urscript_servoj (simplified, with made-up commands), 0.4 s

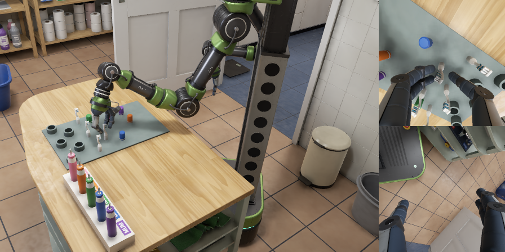R joints -1 -48 138 0 -109 0, 185 -219 760, 36 0 -93, 93 0 36, 126, tips 0 -75 146, 12 74 147, -12 74 147. L joints 18 18 106 -28 -98 -139, 534 418 893, -2 -6 -100, 34 94 -7, 25, tips 0 21 146, 12 -21 146, -12 -21 147. Torso joints 566. Base. Camera 103 1579 1806, 6 -80 -59, -99 -12 6
right: servoj([-0.0090, -0.8414, 2.4156, 0.0029, -1.8978, 0.0058])
right: rq_move(0)
right: set_thumb([0.000, -0.075, 0.146])
right: set_index([0.012, 0.074, 0.147])
right: set_middle([-0.012, 0.074, 0.147])
left: servoj([0.3221, 0.3141, 1.8440, -0.4851, -1.7119, -2.4244])
left: rq_move(204)
left: set_thumb([0.000, 0.021, 0.146])
left: set_index([0.012, -0.021, 0.146])
left: set_middle([-0.012, -0.021, 0.147])
set_torso([0.566])
set_base([0.000, 0.000, 0.0000])

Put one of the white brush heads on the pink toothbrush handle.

left: servoj([0.3226, 0.2697, 1.7830, -0.4807, -1.6165, -2.3739])
left: rq_move(214)
left: set_thumb([0.000, 0.020, 0.146])
left: set_index([0.012, -0.019, 0.146])
left: set_middle([-0.012, -0.018, 0.147])
set_base([0.000, 0.000, -0.0002])
